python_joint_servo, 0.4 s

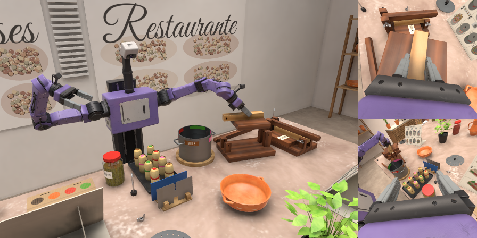R joints 147 95 81 108 107 91 -43, 418 -340 432, 56 72 -40, 75 -65 -11, 94. L joints 123 49 64 73 29 111 47, 636 498 269, 29 65 -70, 91 -41 1, 40. Torso joints 633. Base. Camera 1561 -490 752, -81 46 -37, 51 86 -3
right.servo_j([2.561, 1.658, 1.414, 1.883, 1.871, 1.584, -0.744])
right.gripper.move(0.094)
left.servo_j([2.150, 0.863, 1.113, 1.280, 0.500, 1.937, 0.826])
left.gripper.move(0.040)
torso.move(0.633)
base.move(0.000, 0.000, 0.000)

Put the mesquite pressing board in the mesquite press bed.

right.servo_j([2.562, 1.664, 1.416, 1.885, 1.870, 1.589, -0.747])
left.servo_j([2.043, 0.939, 1.076, 1.388, 0.448, 1.915, 1.041])
left.gripper.move(0.001)
